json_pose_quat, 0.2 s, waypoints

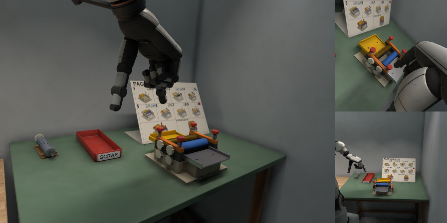R 525 77 255, 1 1 -100, 47 -88 0, 100, tips 21 -16 175, 21 149 176, 9 62 105, -14 57 93, -30 56 85. Base. Camera 56 250 335, 87 -45 -20, -44 -89 8
{"arm": {"position": [0.525, 0.077, 0.255], "rotation": [0.002, -0.970, -0.244, -0.005], "gripper": 0.100, "thumb": [0.021, -0.016, 0.175], "index": [0.021, 0.149, 0.176], "middle": [0.009, 0.062, 0.105], "ring": [-0.014, 0.057, 0.093], "little": [-0.030, 0.056, 0.085]}, "base": [0.000, 0.000, 0.000]}

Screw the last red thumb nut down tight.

{"done": true}
